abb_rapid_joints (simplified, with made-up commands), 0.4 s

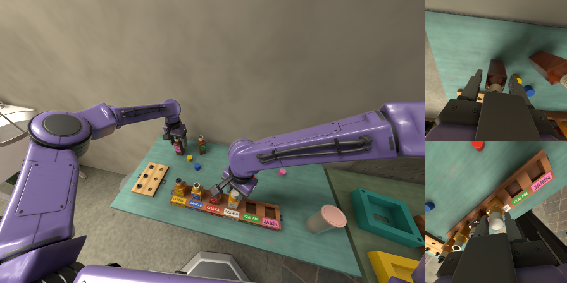R joints 144 18 49 125 -34 -62 129, 350 -54 879, 0 0 -100, -62 -79 0, 37. L joints 112 27 46 70 -34 -80 39, 615 227 822, 0 0 -100, -22 -97 0, 60. Torso joints 644. Base. Head 5 46. Camera 130 7 1361, 69 6 -72, 9 -100 0
T_ROB_R: MoveAbsJ [143.6,18.0,49.3,125.5,-33.7,-61.9,129.5], v10, fine, tool0;
T_ROB_R: g_MoveTo 37.0;
T_ROB_L: MoveAbsJ [112.3,26.6,45.6,69.7,-34.3,-80.4,38.6], v10, fine, tool0;
T_ROB_L: g_MoveTo 60.4;
Set_torso [643.6];
Set_base [0.0,0.0,0.0];
Set_head [5.0,46.1];

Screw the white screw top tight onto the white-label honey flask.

T_ROB_R: MoveAbsJ [135.1,24.4,56.3,125.6,-40.3,-70.9,96.9], v100, fine, tool0;
T_ROB_L: MoveAbsJ [112.5,26.6,45.6,69.8,-34.2,-80.5,38.6], v10, fine, tool0;
Set_torso [642.6];
Set_base [0.1,0.0,0.0];
Set_head [5.1,46.0];
